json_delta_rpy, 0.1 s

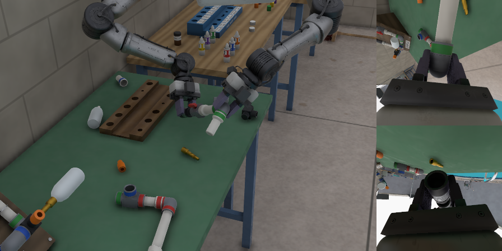R 439 -238 908, 76 -2 -65, -26 91 -33, 34. L 626 -145 1022, 13 -69 -71, 6 72 -69, 34. Base. Camera 1818 -355 1730, -84 7 -53, 10 99 -3

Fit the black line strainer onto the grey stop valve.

{"right": {"position": {"x": 2.3, "y": 1.0, "z": 2.0}, "rotation": {"roll": -0.2, "pitch": -0.1, "yaw": 0.2}, "grip": 0.00}, "left": {"grip": 0.00}}
